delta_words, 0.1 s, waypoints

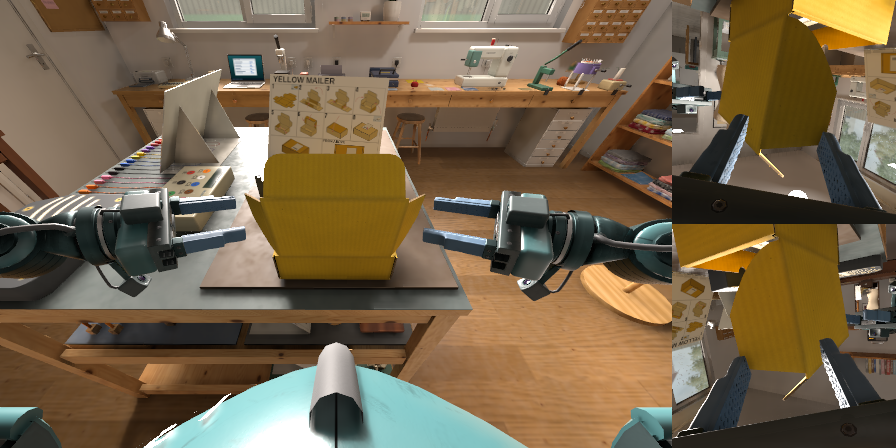R 151 218 253, -85 20 49, -47 11 -87, 61. L -156 217 256, 86 21 47, -46 -11 88, 61. Base. Head 0 42. Camera 409, 0 67 74, 100 0 0

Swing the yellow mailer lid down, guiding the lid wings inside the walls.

R left 16 away 5 tipaway 0 L right 16 away 5 tipaway 0 B500500501 E500499
